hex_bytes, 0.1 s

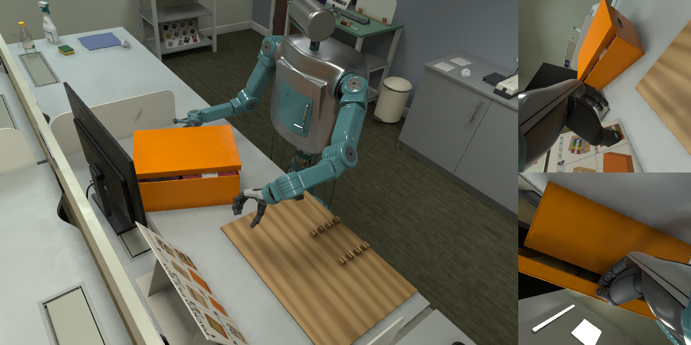R -258 940 1341, -20 -70 -69, 32 62 -72, 0, tips 15 43 123, 21 56 126, 5 54 126. L 19 910 834, -31 92 -25, 66 2 -75, 55, tips 15 -12 124, 21 -82 125, 4 -82 125. Base. Camera 1862, 4 65 76, 100 -7 0

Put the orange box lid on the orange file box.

7FD7F97FA80680B802FFF8008008008008008008008008008008008008008008006C7800800800800800800800800800800800800
